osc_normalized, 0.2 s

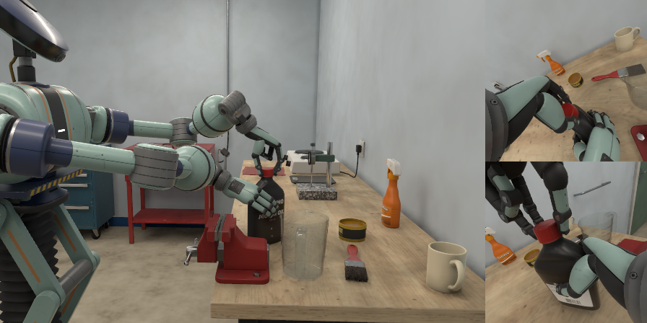R 620 216 115, 59 48 -65, 63 -78 0, 49, tips 15 18 124, 21 83 126, 4 83 125, -12 83 121. L 622 212 219, 0 0 -100, -94 -33 0, 28, tips 26 -24 124, 24 -67 125, 5 -67 124, -11 -43 55. Camera 594 -943 439, -4 99 -16, 100 4 0

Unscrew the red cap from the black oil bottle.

[0.000, 0.000, 0.000, 0.000, 0.000, 0.000, 0.28, 0.000, 0.000, 0.000, 0.000, 0.000, 0.000, 0.000, 0.000, 0.000, 0.000, 0.000, 0.000, 0.009, 0.005, 0.004, -0.006, -0.002, 0.549, 0.73, -0.014, 0.000, 0.005, 0.000, 0.000, 0.000, -0.005, -0.009, 0.002, 0.000, 0.000, 0.000]
